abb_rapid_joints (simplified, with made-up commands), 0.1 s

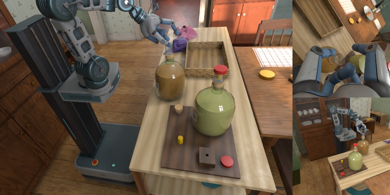R joints 47 -112 -17 128 39 33 109, 478 106 326, 65 16 -75, 24 -97 0, 46, tips 0 -33 157, 56 0 158, 0 33 157, 24 0 98. Torso joints 570. Base. Camera 590 -712 705, -23 71 -66, 97 21 -12
MoveAbsJ [46.6,-112.2,-16.6,127.5,38.6,33.3,109.4], v10, fine, tool0;
g_MoveTo 46.4;
Set_thumb [0.0,-32.7,157.4];
Set_index [56.0,0.0,157.8];
Set_middle [0.0,32.6,157.1];
Set_ring [23.5,0.0,98.4];
Set_torso [570.3];
Set_base [0.0,0.0,0.0];

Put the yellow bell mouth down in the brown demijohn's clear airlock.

MoveAbsJ [46.2,-112.7,-16.8,125.3,41.2,35.6,108.1], v100, fine, tool0;
g_MoveTo 46.5;
Set_thumb [0.0,-33.3,157.2];
Set_index [55.7,0.0,157.8];
Set_middle [0.0,32.9,157.0];
Set_ring [23.5,0.0,99.0];
